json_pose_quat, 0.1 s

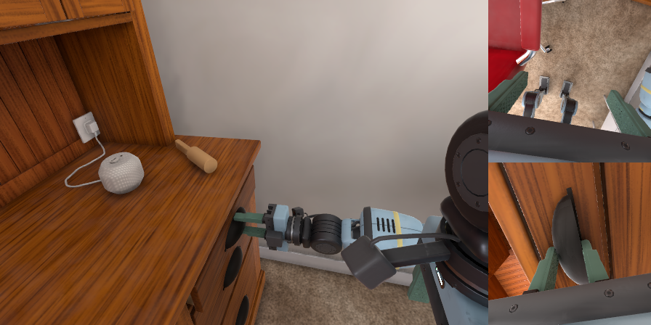R 803 -325 683, 100 -1 -6, -6 0 -100, 33. L 498 -32 871, 0 0 -100, 0 -100 0, 110. Camera 615 126 1172, 29 -79 -53, -95 -29 -8
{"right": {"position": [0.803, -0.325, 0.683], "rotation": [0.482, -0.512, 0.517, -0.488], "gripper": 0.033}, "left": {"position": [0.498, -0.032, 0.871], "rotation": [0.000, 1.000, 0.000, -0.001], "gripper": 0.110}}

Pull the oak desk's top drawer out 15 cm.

{"right": {"position": [0.760, -0.325, 0.683], "rotation": [0.480, -0.515, 0.519, -0.485], "gripper": 0.000}, "left": {"rotation": [0.000, 1.000, 0.000, 0.000]}}
